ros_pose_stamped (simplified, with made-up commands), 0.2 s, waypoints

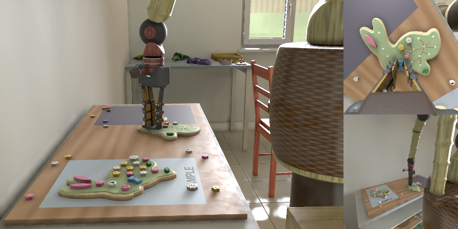R 542 95 45, 0 0 -100, -96 29 0, 20. Base. Camera 118 1092 353, 33 -91 -25, -94 -34 -1
pose: {position: {x: 0.5422, y: 0.0950, z: 0.0451}, orientation: {x: -0.596, y: 0.803, z: -0.001, w: 0.002}}
gripper: {position: 0.0204}
base: {forward: 0.0000, left: 0.0000, turn_left: 0.000}

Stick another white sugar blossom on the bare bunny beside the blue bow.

pose: {position: {x: 0.5425, y: 0.0955, z: 0.0542}, orientation: {x: -0.596, y: 0.803, z: -0.002, w: 0.003}}
